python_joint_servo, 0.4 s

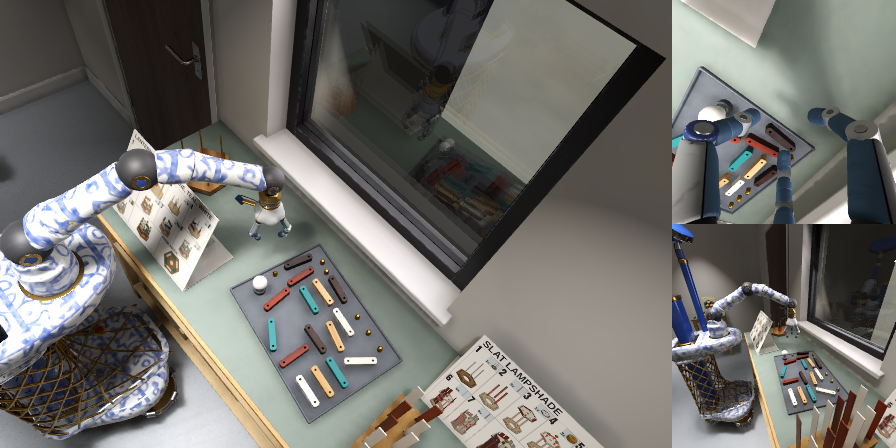R joints 20 52 -10 63 10 65 -30, 601 -253 148, 1 1 -100, 100 0 1, 62, tips 0 -39 147, 34 20 147, -34 20 147. Torso joints 585. Base. Camera 64 -828 1423, 47 30 -83, 71 -69 15
arm.servo_j([0.350, 0.915, -0.177, 1.100, 0.167, 1.136, -0.531])
arm.gripper.move(0.062)
arm.move_thumb(0.000, -0.039, 0.147)
arm.move_index(0.034, 0.020, 0.147)
arm.move_middle(-0.034, 0.020, 0.147)
torso.move(0.585)
base.move(0.000, 0.000, 0.000)

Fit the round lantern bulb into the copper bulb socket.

arm.servo_j([0.586, 0.834, -0.051, 1.295, 0.048, 1.010, -1.250])
